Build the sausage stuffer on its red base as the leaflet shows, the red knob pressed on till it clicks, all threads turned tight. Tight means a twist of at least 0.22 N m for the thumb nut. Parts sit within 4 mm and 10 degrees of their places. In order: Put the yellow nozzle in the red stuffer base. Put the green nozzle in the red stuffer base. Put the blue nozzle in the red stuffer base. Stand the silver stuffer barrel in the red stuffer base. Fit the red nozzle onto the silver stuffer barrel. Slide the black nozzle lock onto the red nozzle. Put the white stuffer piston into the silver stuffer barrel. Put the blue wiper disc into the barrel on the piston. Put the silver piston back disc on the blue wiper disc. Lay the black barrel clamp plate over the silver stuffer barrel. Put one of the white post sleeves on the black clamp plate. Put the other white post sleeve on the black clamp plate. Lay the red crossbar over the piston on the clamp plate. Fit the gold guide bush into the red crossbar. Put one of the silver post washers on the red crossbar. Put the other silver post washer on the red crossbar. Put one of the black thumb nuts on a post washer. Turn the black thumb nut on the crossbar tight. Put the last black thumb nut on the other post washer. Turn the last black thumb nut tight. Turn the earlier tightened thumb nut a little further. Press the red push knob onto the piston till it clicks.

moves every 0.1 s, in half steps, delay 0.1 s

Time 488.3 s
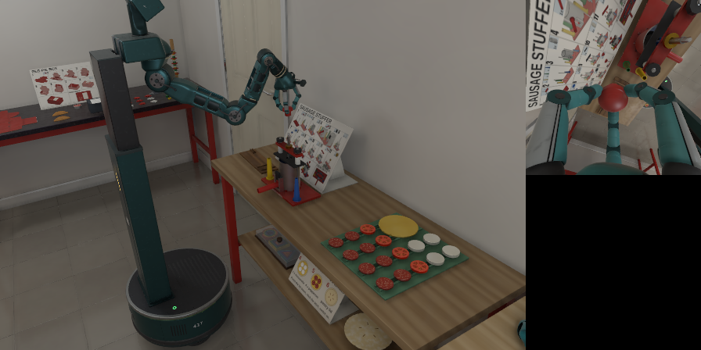C527 R524645677508600502407508465037t500473651i523513652m476514651e468644671

R506478396499514502500
R501484396498512504500
R496500407497510505500
R486526429498508508500
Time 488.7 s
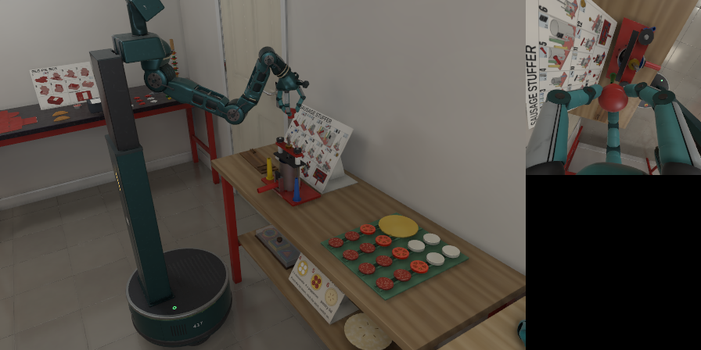C527 R524641654506600500403506475037t500473651i523513652m476514651e468639658

R484540457500504509500
R489538483499502506500
R495528497
R497518501499500502500
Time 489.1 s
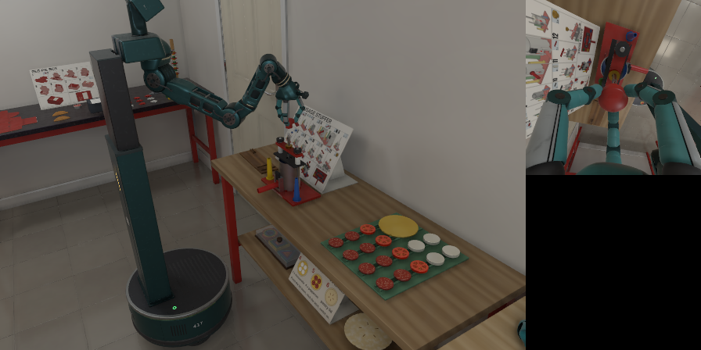C527 R521649646501600500403501478037t500473651i523513652m476514651e465643655

R499510502
hold
hold
hold
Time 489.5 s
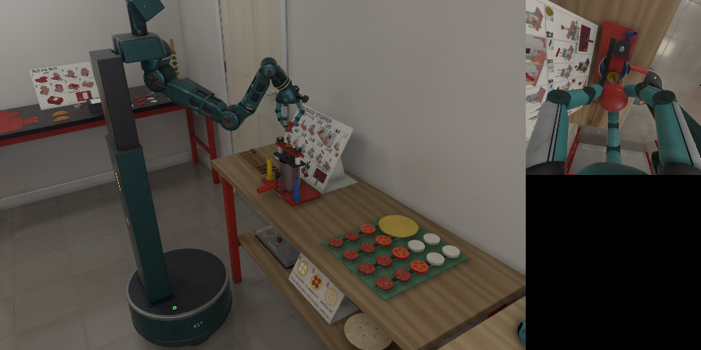C527 R521651646500600500403500478037t500473651i523513652m476514651e465644655

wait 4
R500502500
R498506499
R498510499
R500510500
R500512500
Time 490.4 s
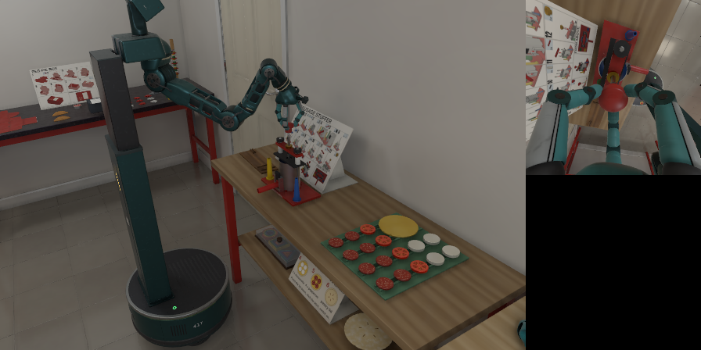C527 R521652646500600500403500478037t500473651i523513652m476514651e464645655

R500512500
R500510500
R500508500
R500510500
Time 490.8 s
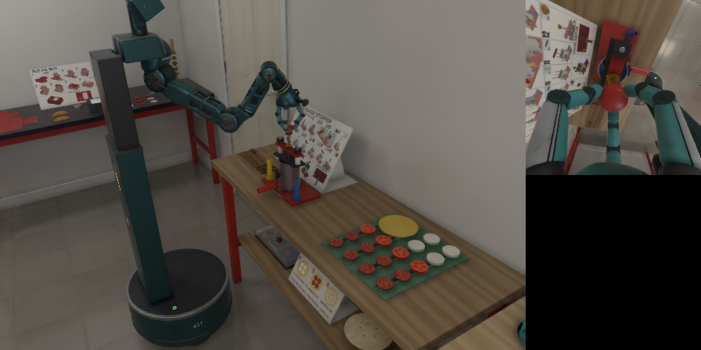C527 R521655646500600500403500478037t500473651i523513652m476514651e463647656

R500510500
R500510500
hold
hold
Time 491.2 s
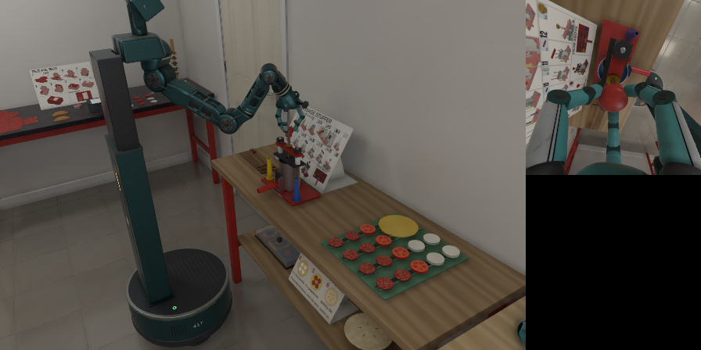C527 R521657646500600500403500478037t500473651i523513652m476514651e462648656

hold
R500504500
R500510500503502499500
R499512502
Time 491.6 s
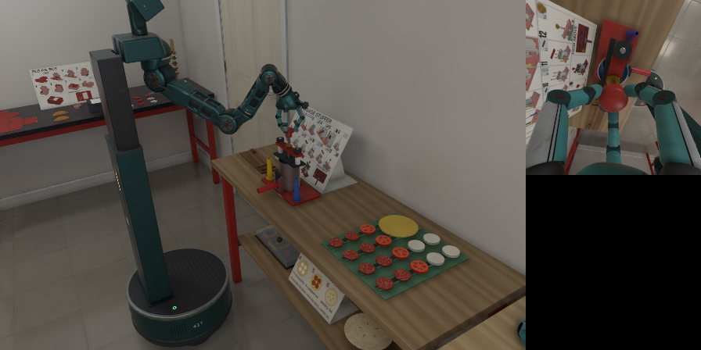C527 R521657646500600500403500478037t500473651i523513652m476514651e462649656

R499514502
R500518500499500502500
R500522500
hold
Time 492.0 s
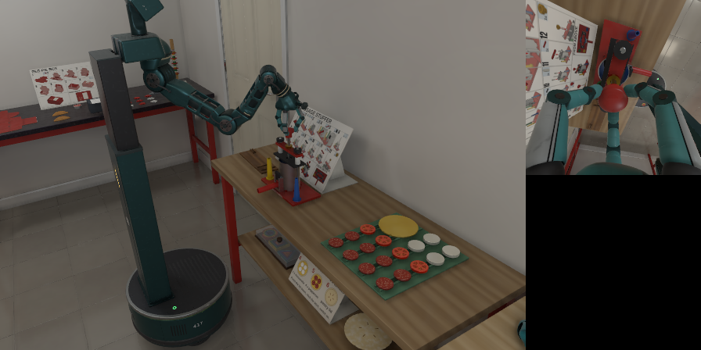C527 R521657646502600500402502478037t500473651i523513651m476514651e462649656

R500522500
hold
hold
R502514501
R502506501
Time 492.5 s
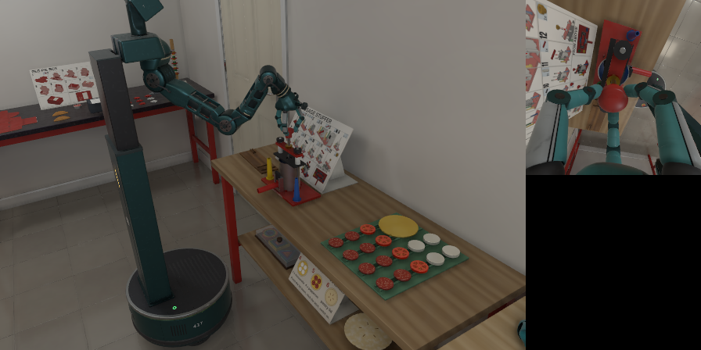C527 R521658646502600500402502478037t500473651i523513651m476514651e462649656

R502502501
R500498500
hold
R500498500
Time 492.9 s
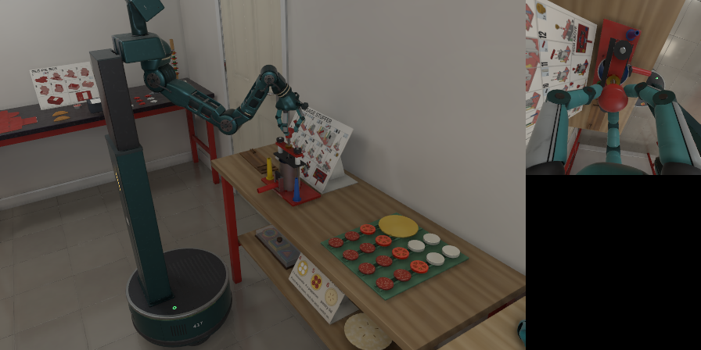C527 R521657646500600500402500478037t500473651i523513651m476514651e462649656

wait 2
R500494500
R499492502
R499492502
hold
R498492499
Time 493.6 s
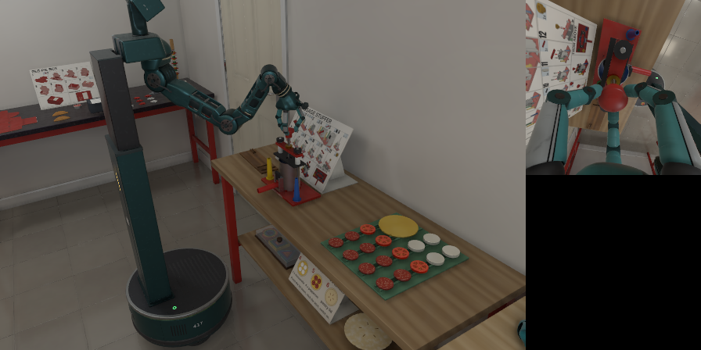C527 R521657646500600500402500478037t500473651i523513651m476514651e462649656

hold
hold
hold
R499500502
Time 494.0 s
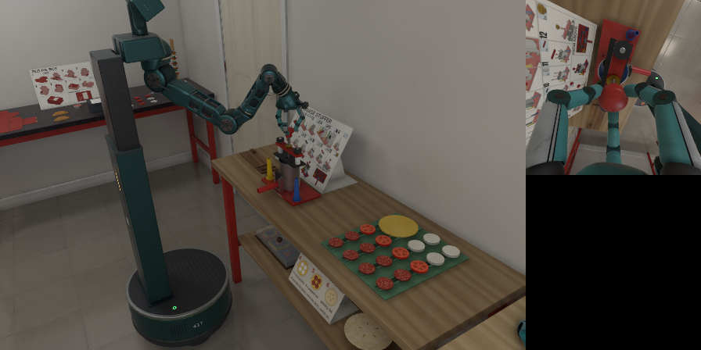C527 R521657646500600500402500478037t500473651i523513651m476514651e462648656

R497502501
R497500501
hold
hold
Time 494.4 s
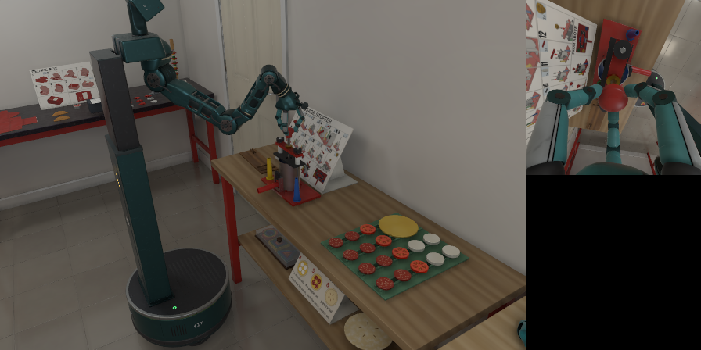C527 R521657646500600500402500478037t500473651i523513651m476514651e462649656

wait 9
Rt500527487i467481478m533481479
Rt500513495i484491493m516491493
R500500500t500499500i500500501m500500501
Rt500499500i501500500m499500500
Rt500499500i501501500m499501500
Rt500499499i501501499m499501499
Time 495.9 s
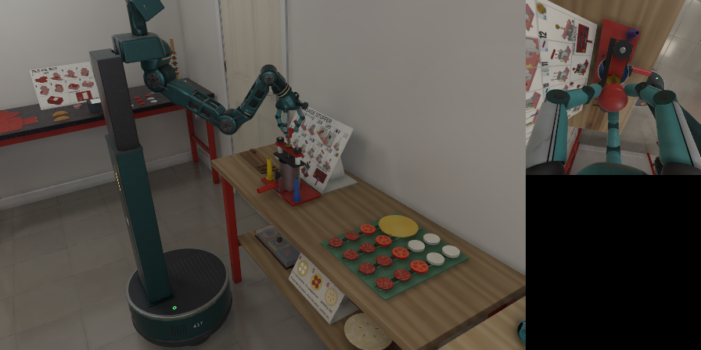C527 R521657646500600500402500478042t500470652i525514652m474515652e462649656

Rt500497499i503501499m497501499
Rt500489500i510506500m491505500
Rt500484501i515509500m486508500
Rt500487501i512507501m489507501
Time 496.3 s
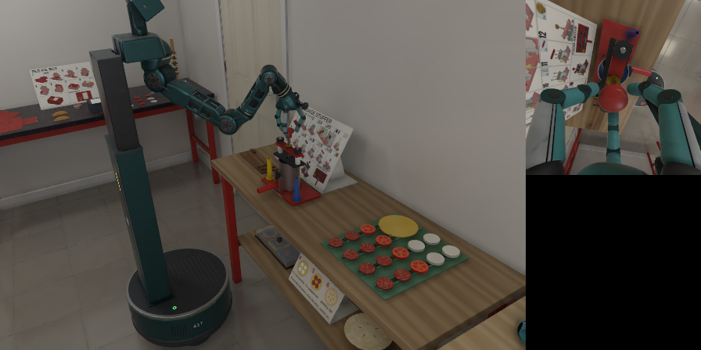C527 R521657646500600500402500478066t500458652i535520652m464521652e462649656

hold
hold
hold
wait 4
R500486500
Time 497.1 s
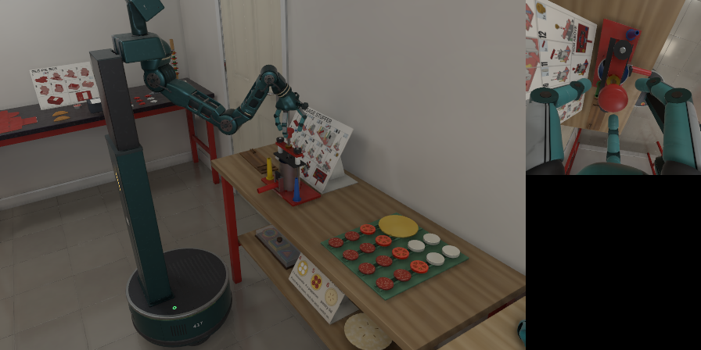C527 R521657646500600500402500478075t500454652i539523653m460523652e462649656

R500466500
R502448501501500498500
R506434501500500496500
R516422500500500491500
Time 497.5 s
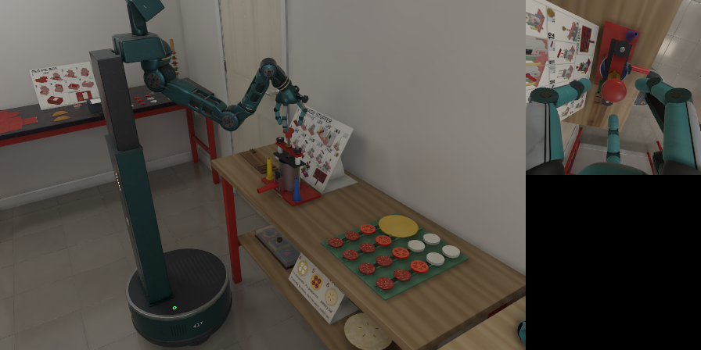C527 R522645646503600500402503478075t500454652i539523653m460523652e466642655

R525416500500502487500
R528416499501504485500
R530418500501502485500
R525426500500502487500
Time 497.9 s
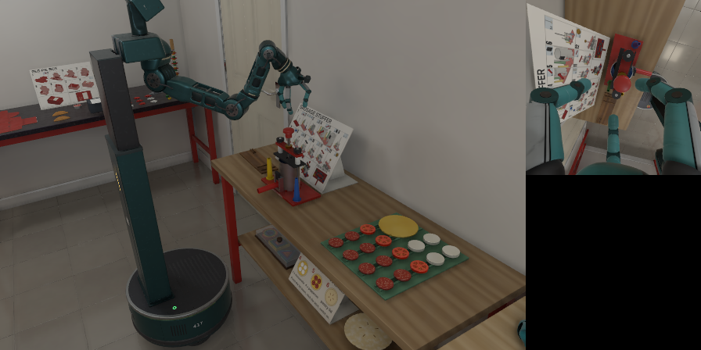C527 R529626646514599501403514480075t500454652i539523653m460523652e470629653

R521440500499502488500
R515458501500502491500
R509474500501500494500
R504486500
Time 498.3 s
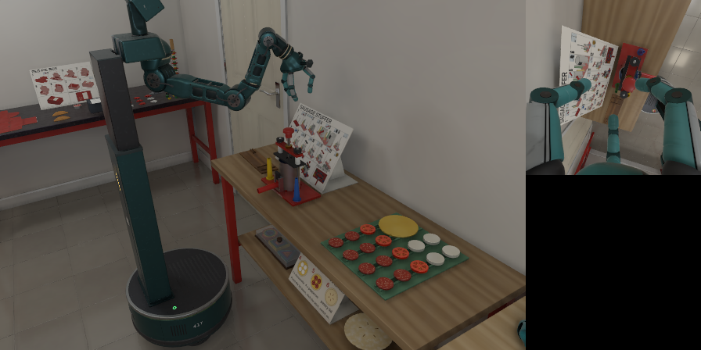C527 R532618646519598501404519481075t500454652i539523653m460523652e472622653

hold
hold
hold
hold
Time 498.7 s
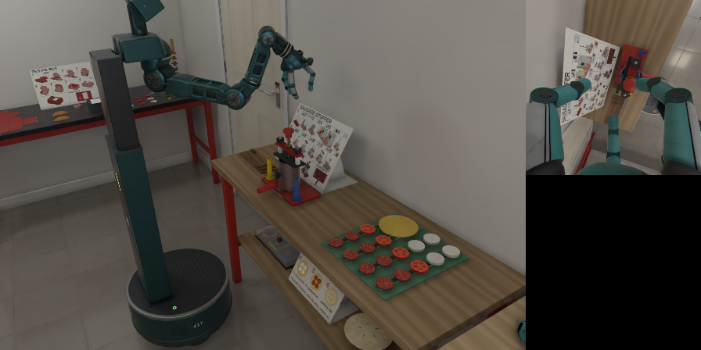C527 R532618646520598501404519481075t500454652i539523653m460523652e472621652

hold
hold
hold
hold
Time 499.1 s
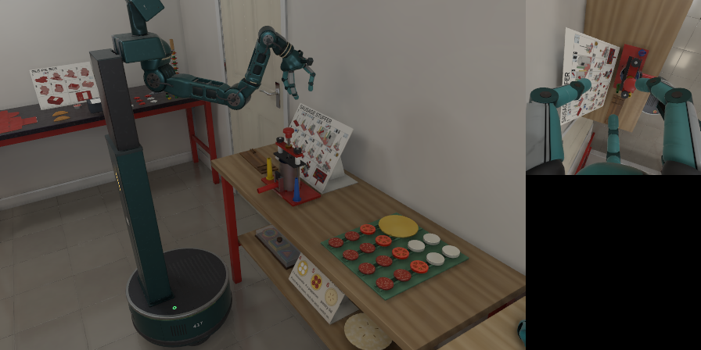C527 R532618646520598501404519481075t500454652i539523653m460523652e472621652

hold
hold
hold
hold
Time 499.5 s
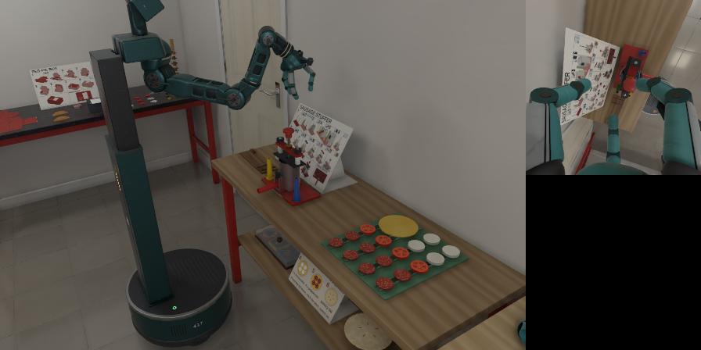C527 R532618646520598501404519481075t500454652i539523653m460523652e472621652

done
